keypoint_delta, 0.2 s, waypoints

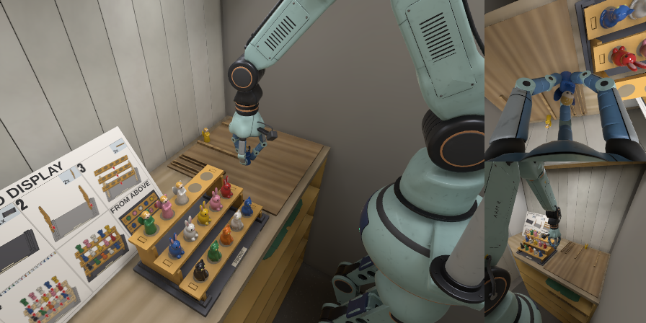R 11 490 639, 0 100 1, -97 1 -23, 17, tips 0 -15 146, 15 9 146, -14 8 146. Base. Camera 643, 0 62 78, 100 0 0

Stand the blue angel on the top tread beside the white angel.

R461480471485500498515500497t500510496i487492493m513493493 B500500500
